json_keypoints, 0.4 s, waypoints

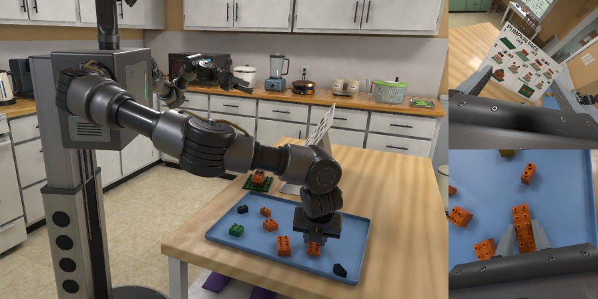R 675 -278 26, 12 53 -84, 97 -22 0, 31. L 485 394 318, 92 -28 -28, -15 -90 40, 110. Camera 477 -1080 537, -6 95 -32, 100 7 2
{"right": {"points": [660.1, -341.3, 127.1, 649.8, -272.1, 26.4, 699.4, -283.5, 26.3]}, "left": {"points": [374.4, 426.9, 351.6, 475.2, 335.1, 344.3, 494.6, 452.7, 292.2]}}

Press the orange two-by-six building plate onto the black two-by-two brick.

{"right": {"points": [644.9, -298.4, 181.0, 649.8, -232.6, 80.3, 669.3, -237.1, 80.2]}, "left": {"points": [373.8, 426.9, 351.9, 474.6, 335.1, 344.6, 494.0, 452.7, 292.6]}}
